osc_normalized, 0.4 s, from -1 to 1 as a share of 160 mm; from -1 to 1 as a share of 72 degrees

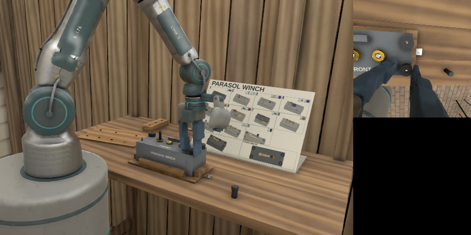R 402 -203 97, 0 -9 -100, -1 -100 9, 36. Base. Camera -322 -802 465, 70 66 -27, 70 -72 4

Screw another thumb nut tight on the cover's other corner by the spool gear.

[0.062, 0.001, 0.005, 0.001, 0.001, 0.491, 0.20, 0.000, 0.000, 0.000]
